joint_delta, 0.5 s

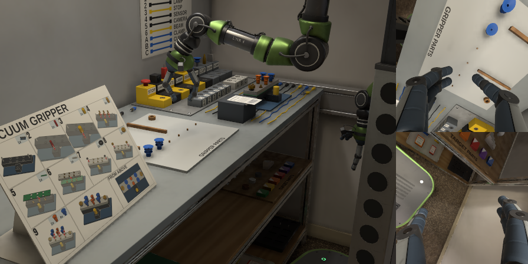R joints 14 -34 74 14 -48 15, 147 -236 720, 44 -24 -87, 64 -60 49, 126, tips 0 -75 146, 12 74 147, -12 74 147. L joints 23 -4 109 -12 -71 -160, 447 399 1017, -4 -5 -100, 73 68 -6, 36, tips 0 28 146, 12 -26 147, -12 -26 147. Torso joints 823. Base. Camera -614 1408 1440, 66 -67 -35, -71 -70 1

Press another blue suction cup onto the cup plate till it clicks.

R502500500499500499500t500500500i500500500m500500500 L639569343479583533499t500500500i500500500m500500500 B500500500
